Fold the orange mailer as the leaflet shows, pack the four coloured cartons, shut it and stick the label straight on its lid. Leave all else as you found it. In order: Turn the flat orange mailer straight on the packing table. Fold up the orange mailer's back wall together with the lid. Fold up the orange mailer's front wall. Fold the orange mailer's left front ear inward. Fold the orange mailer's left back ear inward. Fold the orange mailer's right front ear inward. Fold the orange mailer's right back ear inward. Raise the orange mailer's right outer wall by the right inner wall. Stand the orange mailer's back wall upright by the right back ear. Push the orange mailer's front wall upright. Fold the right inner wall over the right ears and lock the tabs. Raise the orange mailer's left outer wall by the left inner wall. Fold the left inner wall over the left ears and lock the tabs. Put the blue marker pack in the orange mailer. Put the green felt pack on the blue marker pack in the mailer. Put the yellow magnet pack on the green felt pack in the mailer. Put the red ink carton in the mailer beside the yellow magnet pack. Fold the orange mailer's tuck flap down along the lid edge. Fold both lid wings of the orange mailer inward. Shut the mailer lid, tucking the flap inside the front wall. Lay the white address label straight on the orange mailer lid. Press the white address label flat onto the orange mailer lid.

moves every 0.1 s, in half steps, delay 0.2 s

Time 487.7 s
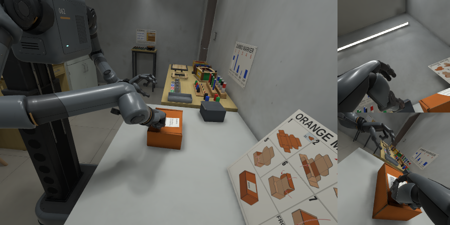C527 R493590388512597522547475585000t535577594i529606622m506540565r487537559e396541325 L483568453586536464460591495062t517493624i527414625m506414625r487460567e382543538

R491546506
R492542509 L507504504
L504504505
R493540510
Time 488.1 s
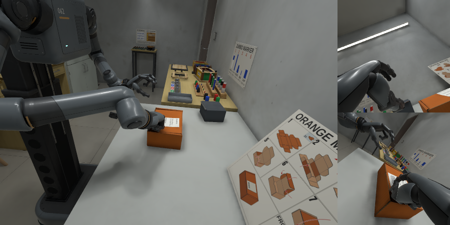C527 R493592387514596524547472584000t535577594i530612619m506540565r487537559e395542325 L483568453586536464460591495062t517493624i527414625m506414625r487460567e382543539

hold
Ri499486505
R492540509
hold
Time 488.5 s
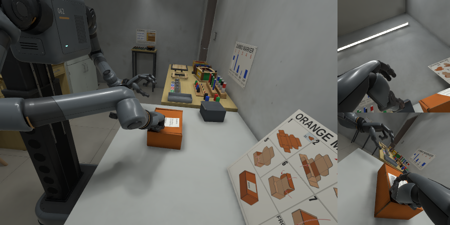C527 R493592387514596525547471584000t535577594i530612619m506540565r487537559e395542325 L483568453586536464460591495062t517493624i527414625m506414625r487460567e382543539

L506502502
Ri499485506 L507502500
R493540507
hold
Ri498483506
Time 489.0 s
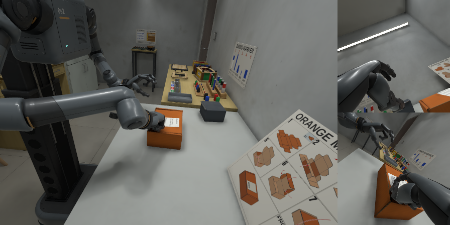C527 R493592388514596525547471584000t535577594i530612619m506540565r487537559e395542325 L483568453586536464460591495062t517493624i527414625m506414625r487460567e382543539

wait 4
L506504506
hold
hold
hold
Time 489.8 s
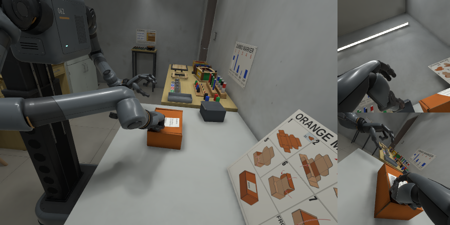C527 R493591388514596525546471584000t535577594i530612620m506540565r487537559e395542325 L483568453586536464460591495062t517493624i527414625m506414625r487460567e382543539

R493516507
R496494507i498483505
R514484504 L505502503
R533480498i499484503
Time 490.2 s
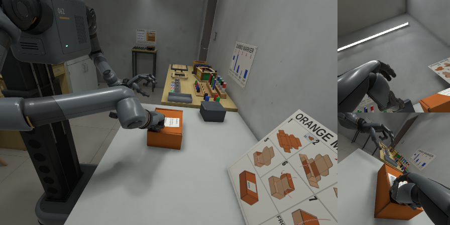C527 R493591388513596524547472584000t535577594i530610621m506540565r487537559e395542325 L483568453586536464460591495062t517493624i527414625m506414625r487460567e382543539

R551482488i499488502 L498500499
R563484489i500494501
R570486491i501509498 L502502497
R564488494i501514497
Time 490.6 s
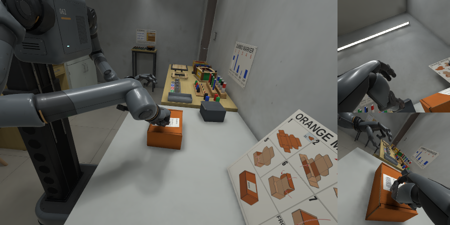C527 R499587388509598519546479586000t535577594i528593625m506540565r487537559e403541325 L483568454586536464459591495062t517493624i527414625m506414625r487460567e382543539

R540492498i501513497
Ri501510497 L499500502
hold
R499500502 L499500502
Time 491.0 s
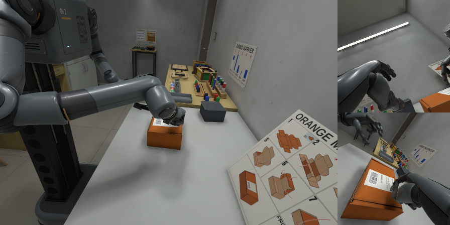C527 R511584386509598518546480586000t535577594i529604623m506540565r487537559e414540328 L484568454586536464459591495062t517493624i527414625m506414625r487460567e382543539

R502502501 L495500497
R503514502503500499500 L476498467e496510488
R503526502505500496500 L455494434e487524472
R502532501506500494500 L443490416e479532460
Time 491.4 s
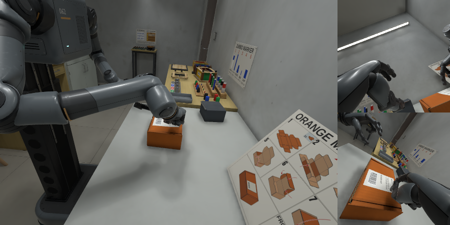C527 R511584386509598518546480586000t535577594i529609621m506540565r487537559e414540328 L483568454586536464459591495062t517493624i527414625m506414625r487460567e382543539

R503530499506500494500 L440488417e478530454
R503526502505500496500 L442488418
R505528503504500498500 L443492419497502501500
R505524503 L444494417
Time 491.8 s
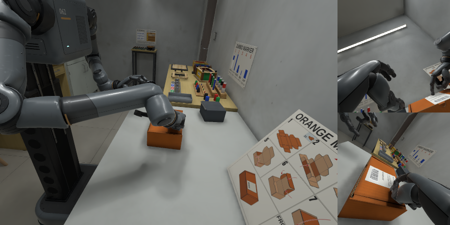C527 R512590387513597523545474585000t535577594i530611620m506540565r487537559e413543330 L471566436586536465460591495062t517493624i527414625m506414625r487460567e377550528

R503522502 L450494424
Ri499495502 L470494454
L493498486
Ri499493503
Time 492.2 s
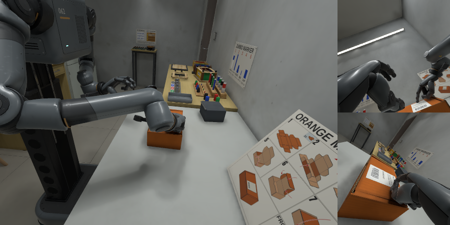C527 R513591387515595526544470584000t535577594i530615619m506540565r487537559e413544331 L459564419586536464459591494062t517493624i527414625m506414625r487460567e373555518

L505502503
Ri499492503
Ri499492503
Ri499491503
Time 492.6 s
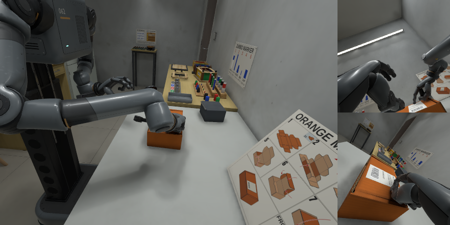C527 R513591387515595527544469584000t535577594i530614619m506540565r487537559e413544331 L458564418586536464459591494062t517493624i527414625m506414625r487460567e373555518

hold
hold
hold
Ri499491504
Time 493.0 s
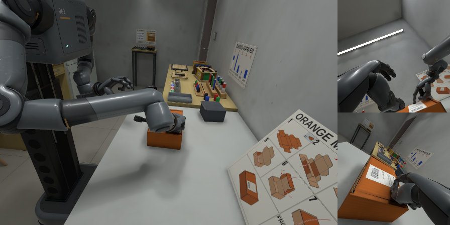C527 R513591388515595527544469584000t535577594i530613619m506540565r487537559e413544331 L458564418586536463459591494062t517493624i527414625m506414625r487460567e373555518

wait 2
Ri499489504
Ri499488504
R500514500
R500500500i499488505
R498480499i499488504
R498460499i499489504
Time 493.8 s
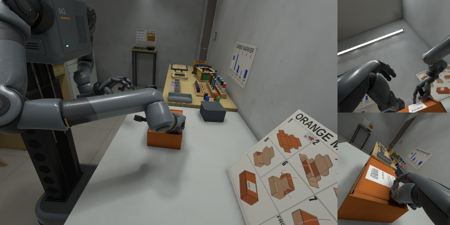C527 R513591388515595527544469584000t535577594i530611620m506540565r487537559e413544331 L458564418586536463459591494062t517493624i527414625m506414625r487460567e373555518

R498448499i499491502
R500462500i501506498
R500486500
Ri501509497
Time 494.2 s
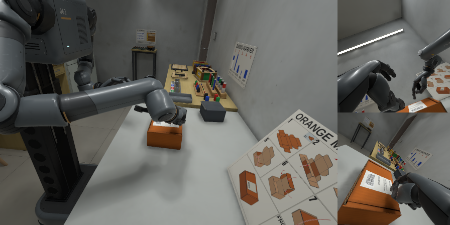C527 R513582387513596524545472585000t535577594i528598624m506540565r487537559e413541329 L459564418586536464459591494062t517493624i527414625m506414625r487460567e373555518

Ri501506498
hold
hold
L498500499
L494498498
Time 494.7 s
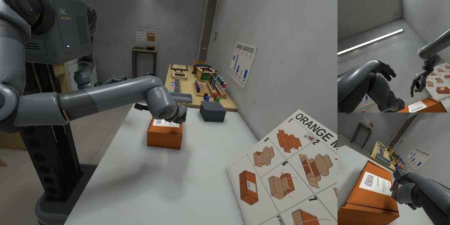C527 R513582387513596524545473585000t535577594i529610621m506540565r487537559e413541328 L459564418586536463459591494062t517493624i527414625m506414625r487460567e373555518

L494498498
hold
hold
hold
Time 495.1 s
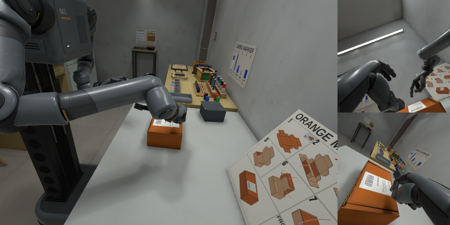C527 R513582387513596524545473585000t535577594i530610621m506540565r487537559e413541328 L458564418586536463459591494062t517493624i527414625m506414625r487460567e372555518

R471482476491508506500
R441462449483516511500
R426454439481520514500
R426456439480520516500
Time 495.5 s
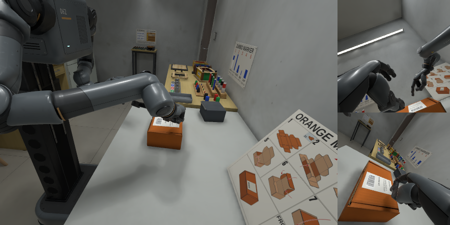C527 R509579384511598519549478584000t535577594i530610621m506540565r487537559e411540326 L458564418586536463459591494062t517493624i527414625m506414625r487460567e372555518

R430458439478520514500
R437462444481520514500 L502500501
R460476466489512509500
R484490487
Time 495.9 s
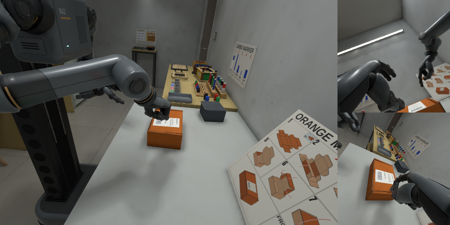C527 R493570370504600503563495578000t535577594i530610621m506540565r487537559e397530316 L458564418586536463459591494062t517493624i527414625m506414625r487460567e372555518

R499500497499500502500
R503502499499500502500
hold
hold
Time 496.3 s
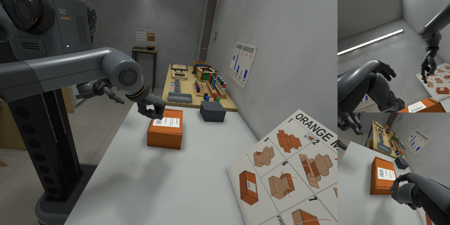C527 R490568366501600500566500575000t535577594i530610621m506540565r487537559e393526313 L458564418586536463459591494062t517493624i527414625m506414625r487460567e372555518

R497500501
hold
R500500500
hold
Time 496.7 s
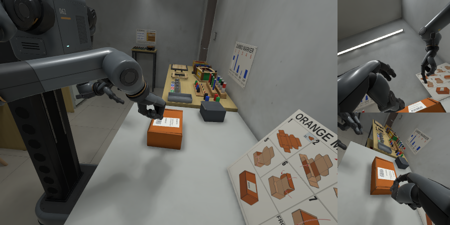C527 R489568367500600500566500575000t535577594i530610621m506540565r487537559e393526313 L458564418586536463459591494062t517493624i527414625m506414625r487460567e372555518

hold
hold
hold
hold
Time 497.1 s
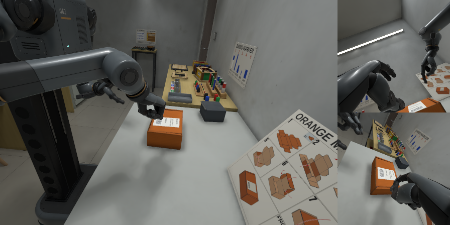C527 R490568366500600500566500575000t535577594i530610621m506540565r487537559e393526313 L458564418586536463459591494062t517493624i527414625m506414625r487460567e372555518

hold
hold
hold
hold
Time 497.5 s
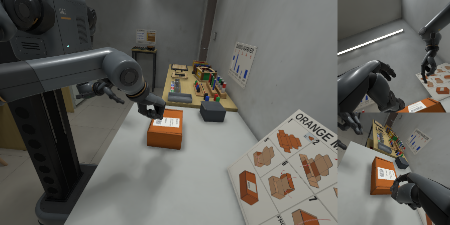C527 R490568366500600500566500575000t535577594i530610621m506540565r487537559e393526313 L458564418586536463459591494062t517493624i527414625m506414625r487460567e372555518

done
